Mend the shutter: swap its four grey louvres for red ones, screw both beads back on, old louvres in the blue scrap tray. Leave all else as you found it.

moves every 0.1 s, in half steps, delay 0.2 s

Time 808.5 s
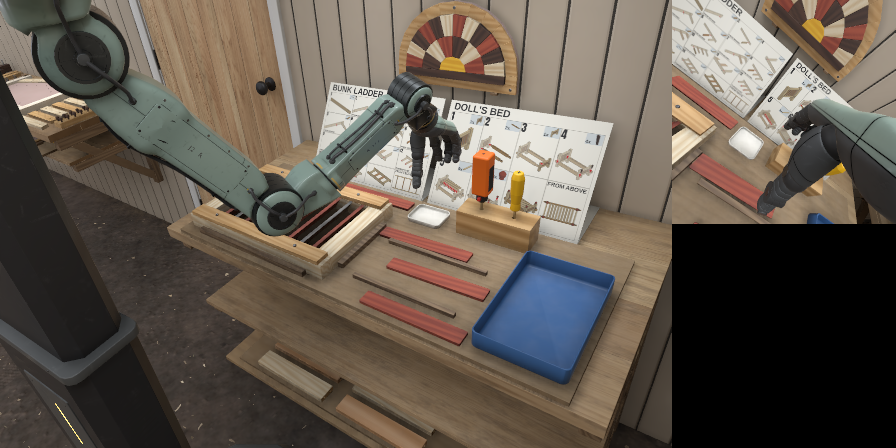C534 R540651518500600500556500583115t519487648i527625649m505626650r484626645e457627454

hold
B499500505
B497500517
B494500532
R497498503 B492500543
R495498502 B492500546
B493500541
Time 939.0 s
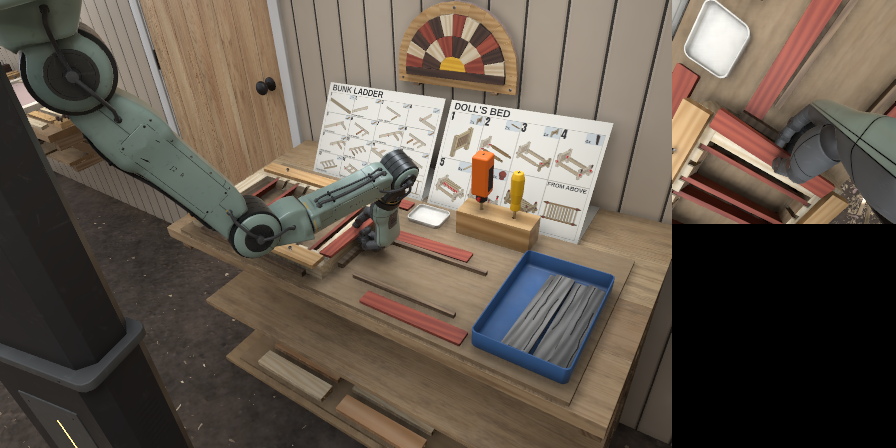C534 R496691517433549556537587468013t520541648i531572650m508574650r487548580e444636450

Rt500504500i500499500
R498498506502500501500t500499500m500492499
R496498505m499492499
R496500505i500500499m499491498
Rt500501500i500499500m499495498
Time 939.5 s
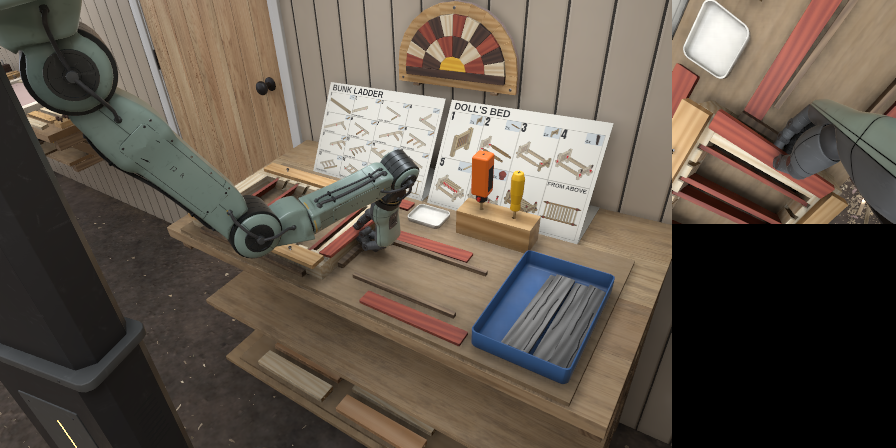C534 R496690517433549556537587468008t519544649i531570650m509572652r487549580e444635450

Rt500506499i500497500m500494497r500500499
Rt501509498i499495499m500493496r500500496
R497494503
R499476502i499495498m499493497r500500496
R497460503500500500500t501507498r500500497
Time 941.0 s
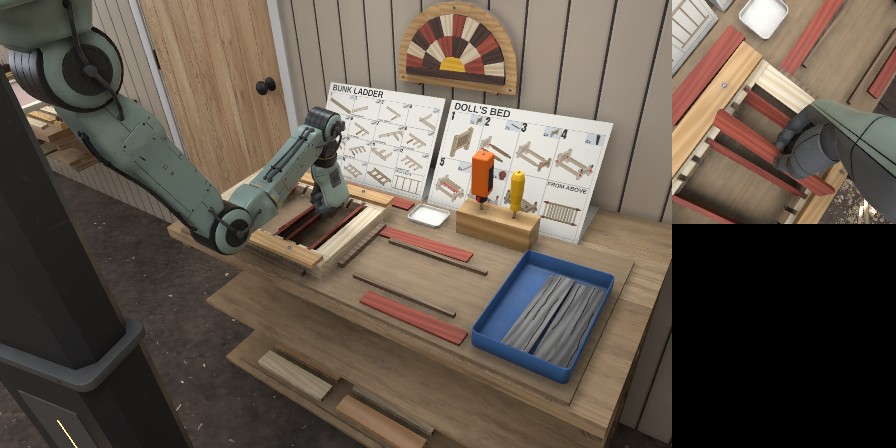C534 R466680541446572544556569455004t520544649i531568650m509567650r487551568e426639460

R403490578486498483500
R409492574486498483500
R420498564488498486500
R435504550493500491500
R450510540497500497500
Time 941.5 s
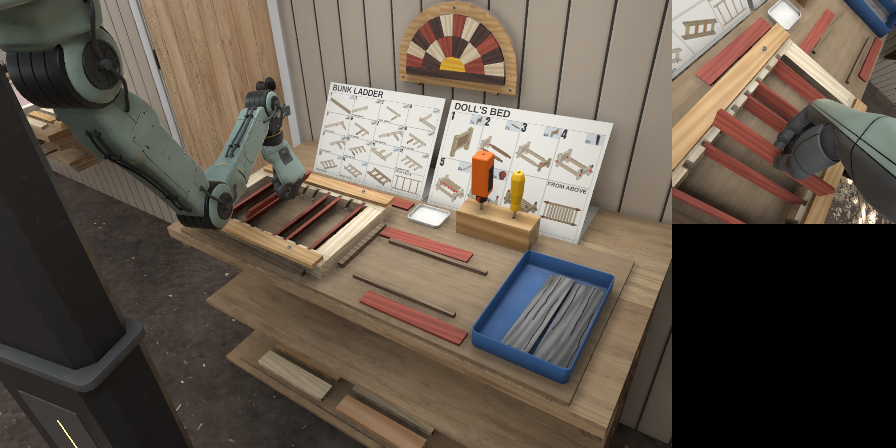C534 R440679561461587531568550447004t519544649i531568650m509567650r487552568e416634476

R463512530
R479508517
R494502504500500500500
hold
hold
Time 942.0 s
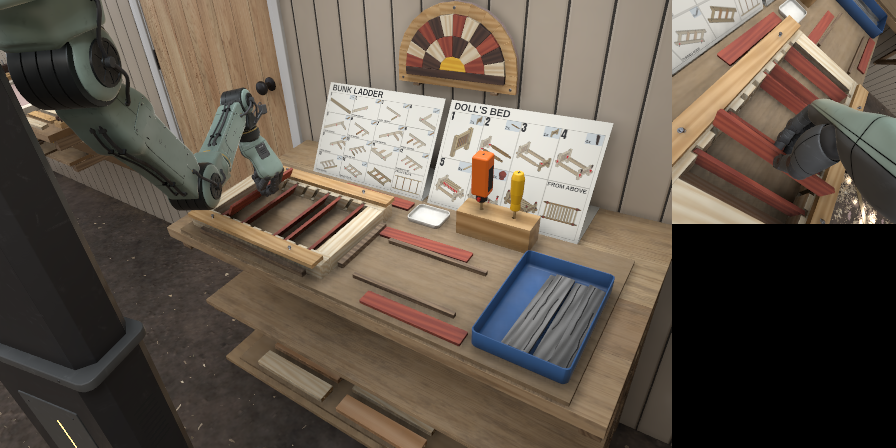C534 R427681571464589527570545445004t519544649i531568650m509567650r487552568e410629485

Rm499497499
hold
R500506500501498503500
R498514499506496507500
R498520499508496508500
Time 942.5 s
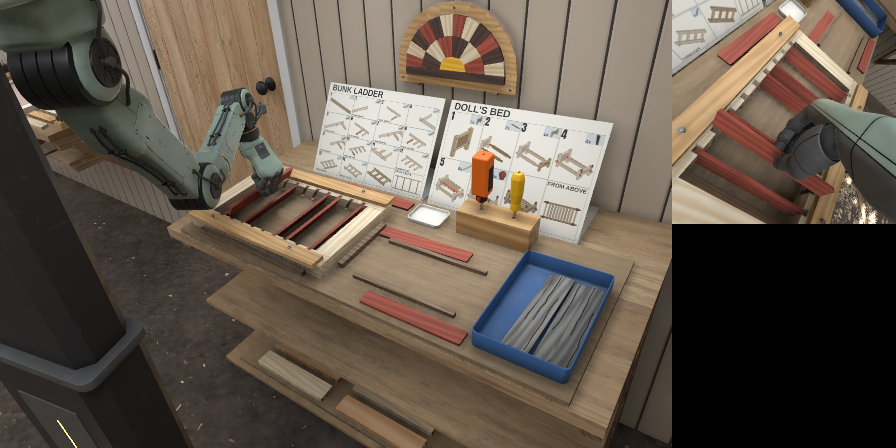C534 R427681571465589528570545445004t519544649i531568650m508567651r487552568e410629485

R501526498
R497526503499500497500
R488520508491500490500
R484516513486500483500
R484518513484500478500
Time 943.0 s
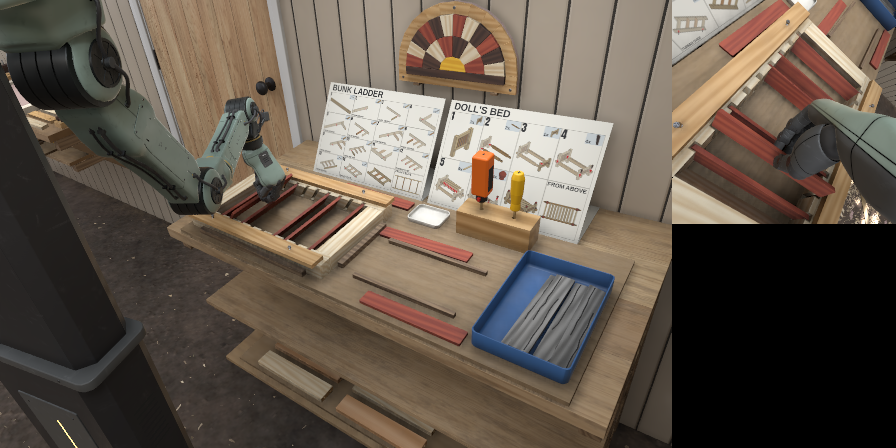C534 R426687571461587529570549448004t519545649i531568650m508567651r487552568e411631483

R486516512482500475500
R487514510481502474500
R488516508482500477500
R491516507483500479500
R493514506486500481500
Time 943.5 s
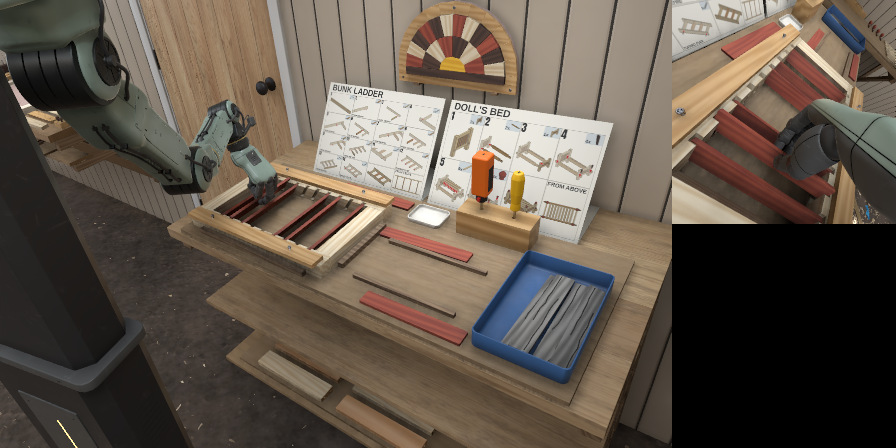C534 R423691574480597515577525442004t519544649i531568650m508567651r487552568e404622495

R497508501492500488500
hold
hold
hold
R500500500
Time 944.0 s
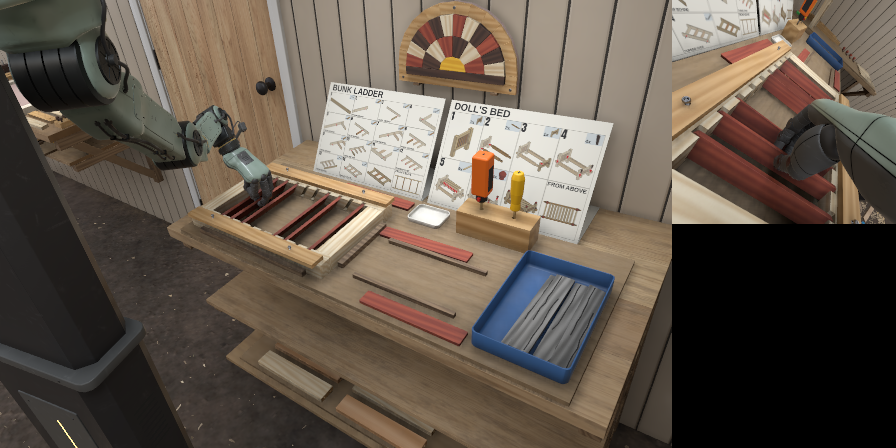C534 R422693575493600505580508440005t519545649i531569650m508568651r487552568e400613504

hold
hold
hold
R500500500
hold
hold
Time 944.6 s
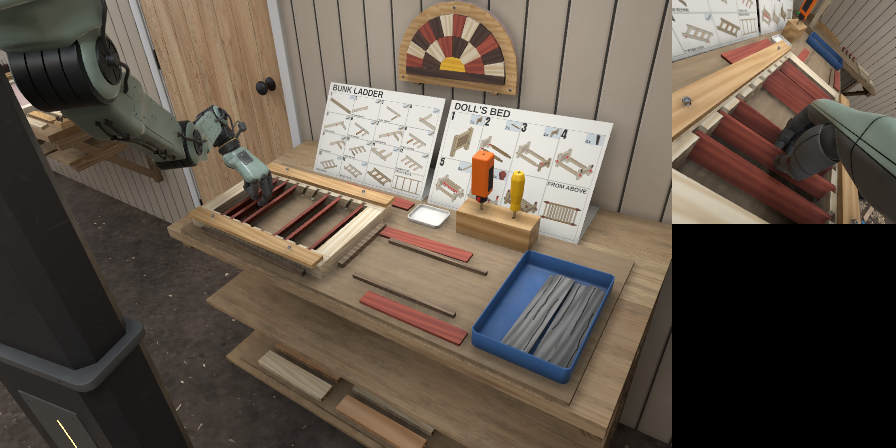C534 R421693575493600505580509440005t519545649i531569650m508568651r487552568e400613504

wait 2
R501500498t501504499i500497499m500498499
R503502497t499500500i500499500m500499500
R504504495t500499500i500501500m500501500
hold
Rt500500499i500501500m500502500
Ri500502500m500503500
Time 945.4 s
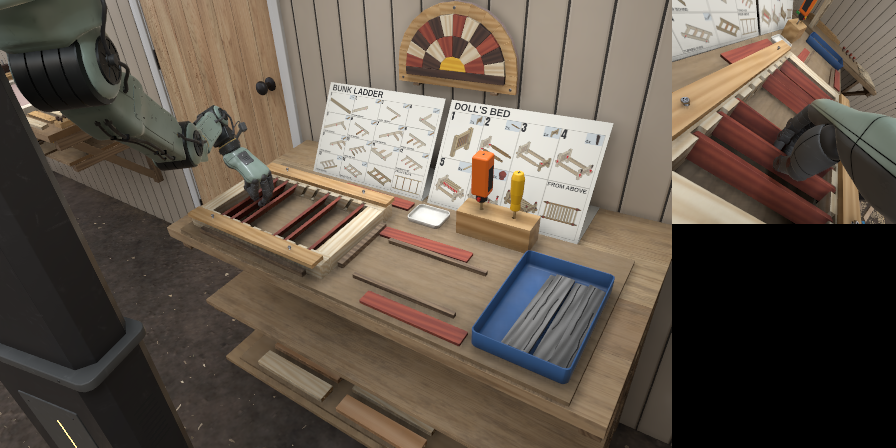C534 R422693575493600505580509440008t519542649i531570650m508569651r487552568e400613504

Rt500497500i500504500m500507500
Rt500497500m500508500
Rt500497500i500502500m500509501
Rt500499500m500510502
Rt500501500m500510503
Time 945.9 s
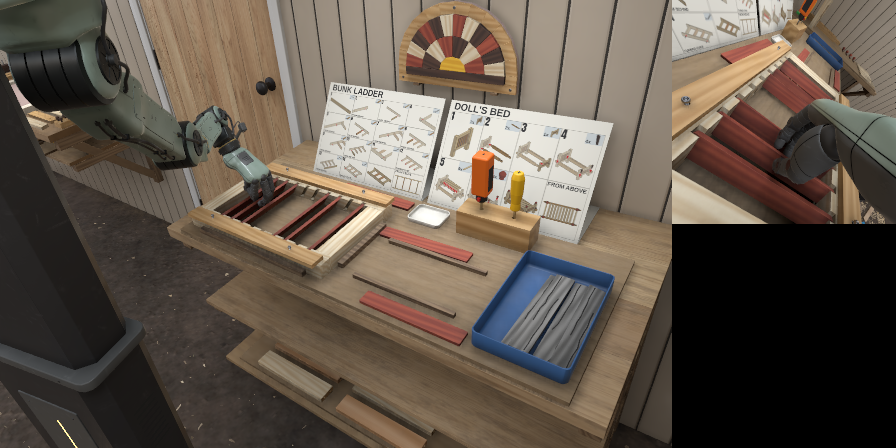C534 R422693575493600505580508440013t519539649i531574650m508569649r487552568e400613504

R504500495m500511504
R508494492t501497500i500503500m500515503r500498505
R511484490t501493500i500506500m500519502r500499506
R514474488503496499500t501490500i500509500m500523501r500499506
R514468488508492497500t500489500i500510500m500522499r500499506
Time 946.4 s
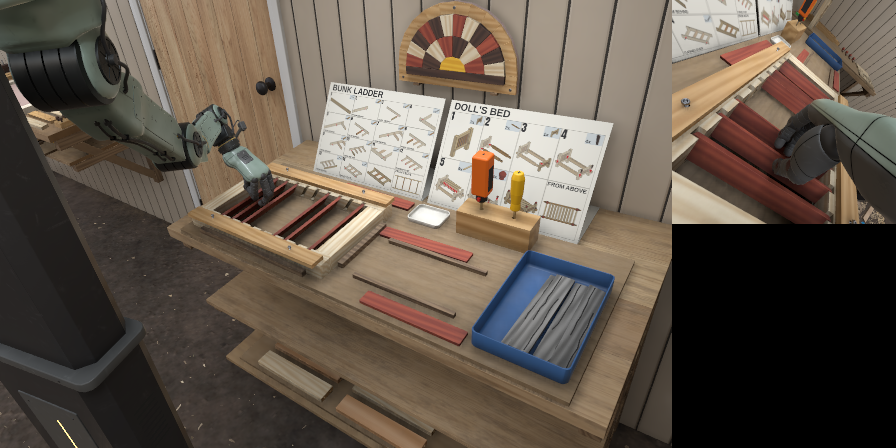C534 R422692575494600505580508440019t519537649i531576650m508576650r487550570e400614503

R512464488511490494500t500489500i500511500m500520498r500499505
R514456488511488494500t500506500i500495500m500498499r500499505
R530442487509484493500t500511500i500488499m500490500
R549426486507482494500t500513500i499487500
R568416488504484495500t500504500i499495500m501492500
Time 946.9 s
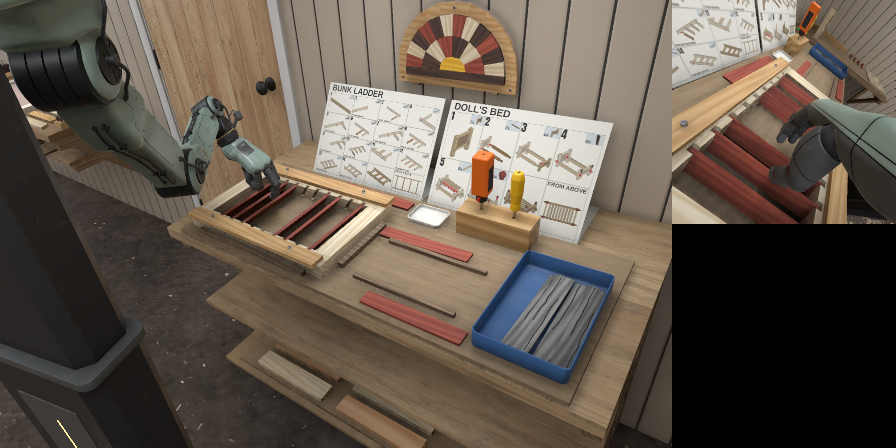C534 R426683572496599511584510447049t519526649i531587650m508601649r487549578e401624492

R581410489502484496500t500502500i500497500m501491500
R587416490499482497500t500502500m500490500
R594426488497478497500i500498500m500489500
R603448488496472494500t500499500
R613472486496468494500t500504499i499497500m500501500r500500499
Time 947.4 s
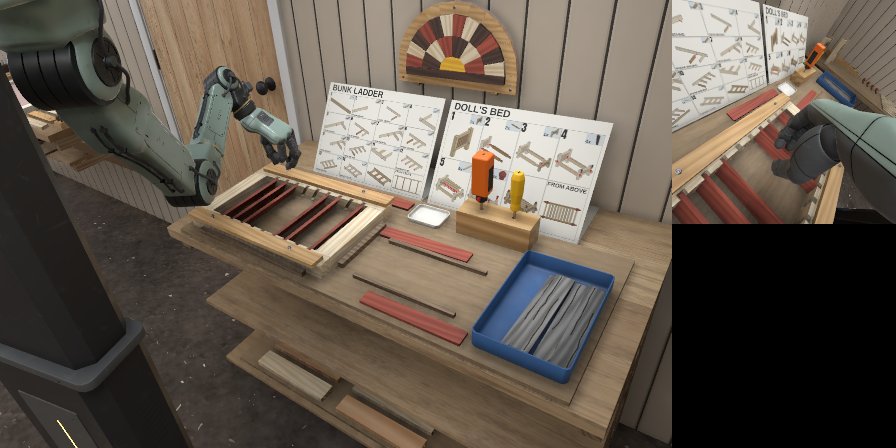C534 R447659569497599514593508464020t520538649i531573650m508581650r487549580e408628487

R620488484496466494500t500501500i500500499m500499500r500499500
R622496485496464494500i500501500m500496500r500499500
R622500485498462495500t500501500i500500499m500498500r500500499
R620500484499462493500t500506498i500497499m500498499r500500497
R620500484499464493500t500499500i500500501m500498500r500501500
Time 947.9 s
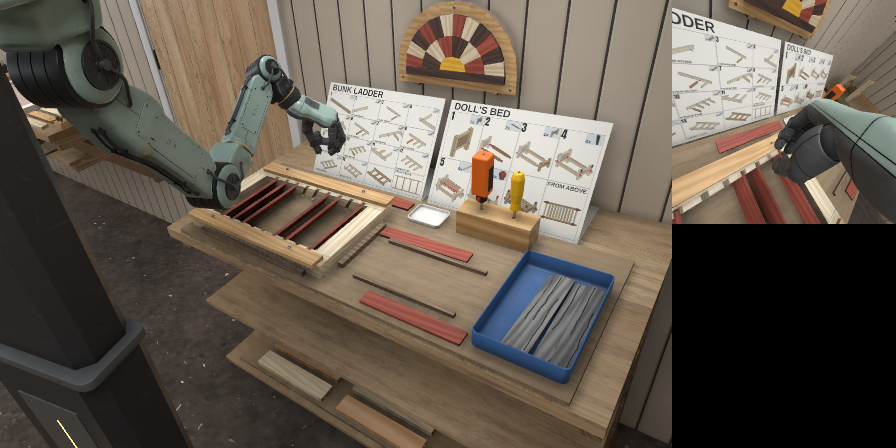C534 R479653565497600509600503496015t520540649i530573650m508575650r487548580e421629483

R620500484499464493500t500501500i500501501m500498500
R620500484499462493500t500504499i500499499m500497499r500501498
R620500484498462495500t500498501i500501500m500499501r500500501
R619498486498464495500t500497501m500500501
R615500486499466493500
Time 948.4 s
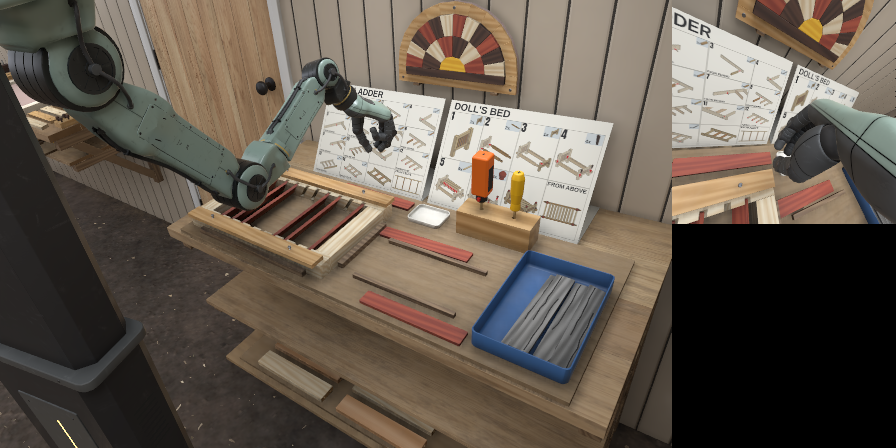C534 R513653560500600505595499532008t520544648i530571649m508572649r487549578e436627478

R592508489501474494500
R562514492500482496500
R530510496
R509502499501498498500
hold
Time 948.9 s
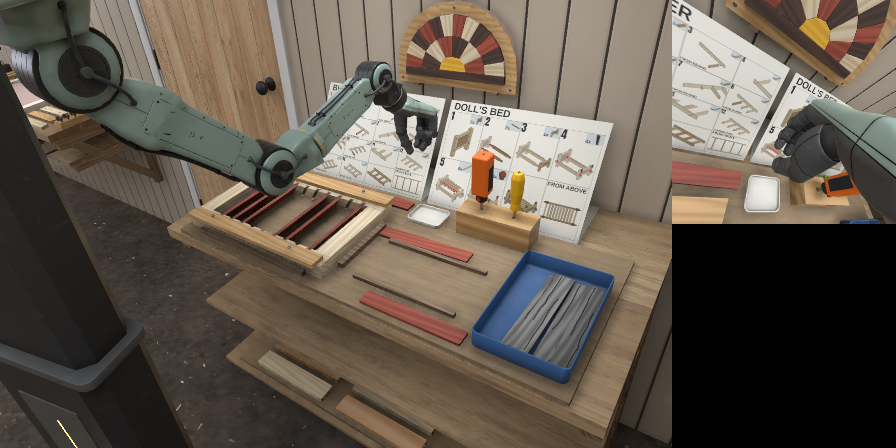C534 R537655557502600502584497554014t520540649i530573650m508573650r487549580e453619477

hold
hold
hold
R499502502
R497512501e500514500
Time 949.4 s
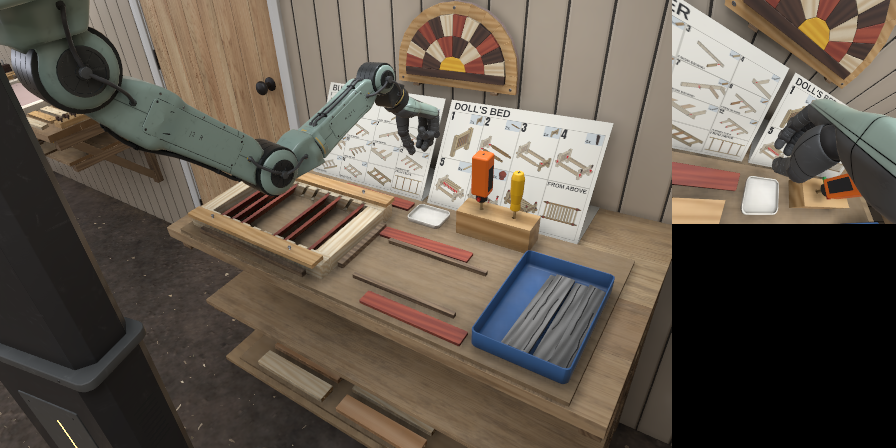C534 R538655557503600503584496555014t520540649i530573650m508573650r487549580e453618477

R498524499e501528498
R500538500e501538498
R502546501e501542498
R500552500e499544497
R500546500e499542497
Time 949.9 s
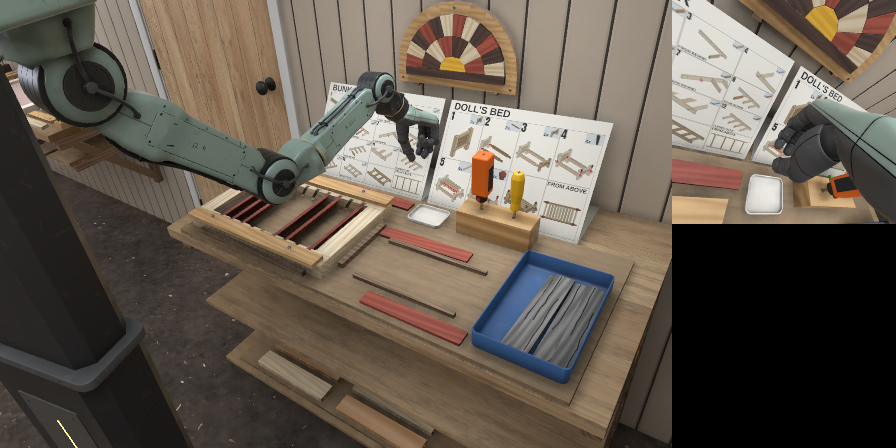C534 R538662557503600503584496555014t520540649i530573650m508573650r487549580e453624477

R500538500e500540500
R500540500e501542498
R500542500e501542498
R500542500e501542498
R500542500e500542500
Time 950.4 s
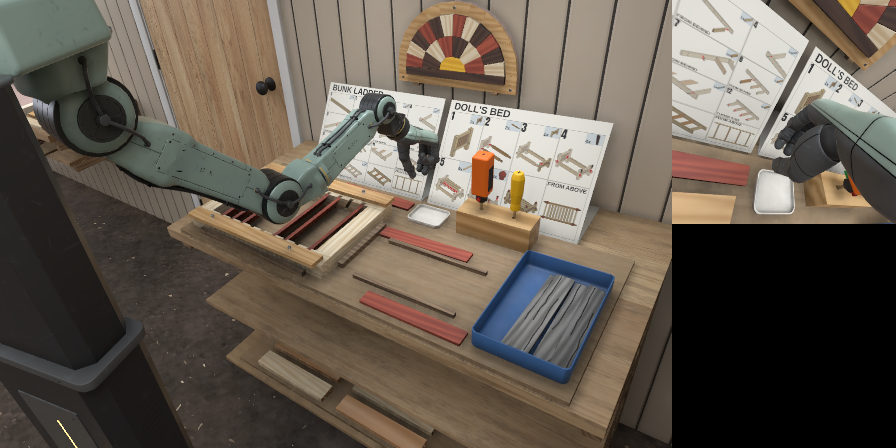C534 R538675557503600503584496554014t520540649i530573650m508573650r487549580e453636477

R500542500e500542500
R500540500e500542500
R500540500e500542500
R500540500e500542500
R500532500e500542500
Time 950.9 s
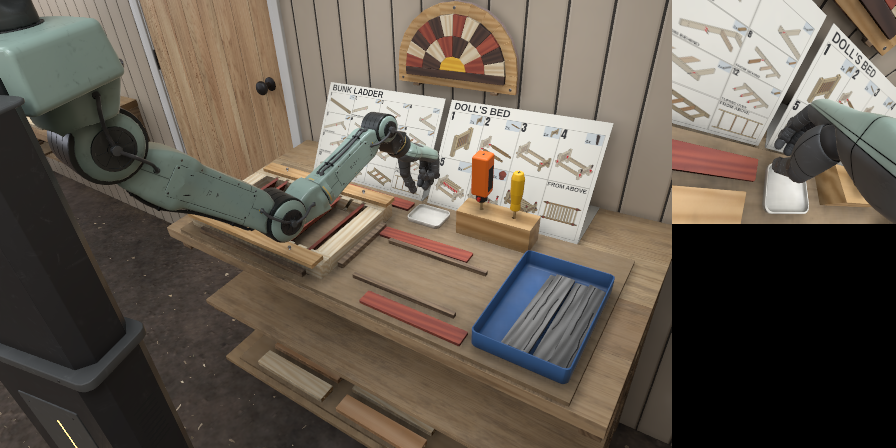C534 R538687557503600503584496554014t520540649i530573650m508573650r487549580e453647477

R498520499e502532501
hold
hold
R500502500
hold
